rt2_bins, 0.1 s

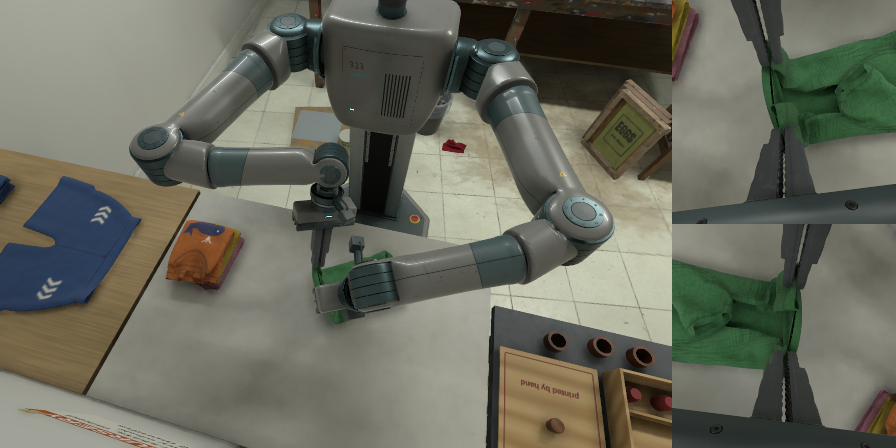R 528 -53 114, 37 -5 -93, 49 -84 24, 4. L 618 2 114, -14 -35 -93, -48 84 -24, 4. Base. Camera 865 97 875, -50 -15 -85, -26 97 -2

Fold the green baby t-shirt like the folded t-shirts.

0 127 130 128 127 128 128 255 127 130 128 127 128 128 255 128 128 128
